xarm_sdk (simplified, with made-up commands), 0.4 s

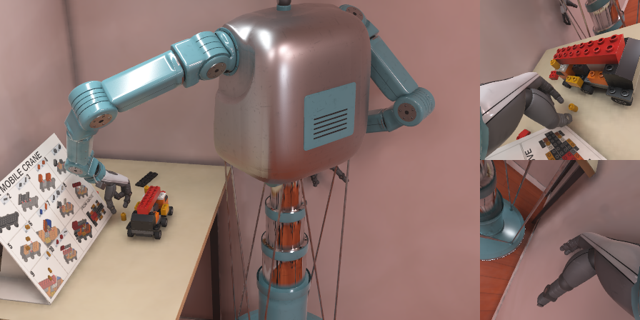R 93 -275 -12, -28 -30 -91, 87 33 -38, 96, tips 15 -12 123, 21 106 124, 4 106 125. L 281 410 44, 0 -1 -100, -25 97 -1, 16, tips 15 -25 124, 15 -68 125, 6 -44 74. Base. Camera -1194 1030 982, 72 -52 -45, -59 -81 -1
right.set_servo_cartesian([92.7, -274.8, -11.5, -157.6, 9.9, 114.8])
right.set_gripper_position(850)
right.move_thumb(15.0, -12.0, 123.1)
right.move_index(21.2, 105.7, 124.2)
right.move_middle(4.0, 106.2, 125.3)
left.set_servo_cartesian([281.0, 410.3, 44.2, -179.6, 0.0, -165.4])
left.set_gripper_position(143)
left.move_thumb(14.7, -24.9, 124.2)
left.move_index(15.3, -68.2, 125.5)
left.move_middle(6.2, -43.9, 74.4)
base.move(0.0, 0.0, 0.0)

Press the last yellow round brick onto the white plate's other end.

right.set_servo_cartesian([93.0, -274.7, -11.3, -157.6, 9.9, 114.8])
right.move_thumb(15.0, -11.9, 123.1)
right.move_index(21.2, 105.6, 124.3)
left.set_servo_cartesian([275.1, 403.7, 18.9, -179.6, 0.0, -165.4])
left.set_gripper_position(142)
left.move_thumb(14.8, -24.8, 124.2)
left.move_index(15.0, -68.2, 125.5)
left.move_middle(6.1, -44.0, 74.0)
base.move(-0.1, 0.0, 0.0)
